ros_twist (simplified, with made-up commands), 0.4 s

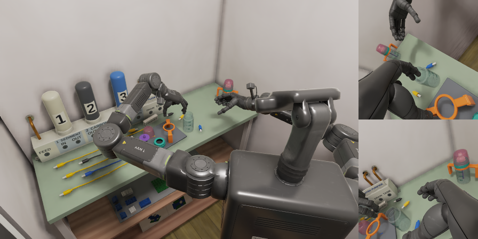R 527 191 1026, -18 85 -50, 98 19 -3, 87, tips 15 -4 124, 21 98 125, 4 97 125, -12 98 122, -28 98 105. L 468 394 1004, 10 7 -99, -47 88 1, 76, tips 15 -1 125, 24 -92 126, 6 -92 126, -10 -40 66, -21 -39 60. Base. Camera -383 198 1703, 75 15 -65, 19 -98 -1

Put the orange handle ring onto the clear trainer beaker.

right_twist: {linear: {x: 0.028, y: 0.125, z: -0.130}, angular: {x: 0.44, y: 0.05, z: 0.05}}
right_gripper: {position: 0.087}
right_thumb: {thumb_x: 0.000, thumb_y: 0.000, thumb_z: 0.000}
right_index: {index_x: 0.000, index_y: 0.000, index_z: 0.000}
right_middle: {middle_x: 0.000, middle_y: 0.000, middle_z: 0.000}
right_ring: {ring_x: 0.000, ring_y: 0.000, ring_z: 0.000}
right_little: {little_x: 0.000, little_y: 0.000, little_z: 0.000}
left_twist: {linear: {x: -0.036, y: 0.052, z: -0.087}, angular: {x: -0.11, y: 0.20, z: -0.28}}
left_gripper: {position: 0.076}
left_thumb: {thumb_x: 0.000, thumb_y: 0.000, thumb_z: 0.000}
left_index: {index_x: 0.000, index_y: 0.000, index_z: 0.000}
left_middle: {middle_x: 0.000, middle_y: 0.000, middle_z: 0.000}
left_ring: {ring_x: 0.000, ring_y: 0.000, ring_z: 0.000}
left_little: {little_x: 0.000, little_y: 0.000, little_z: 0.000}
cmd_vel: {linear: {x: 0.000, y: 0.000}, angular: {z: 0.000}}
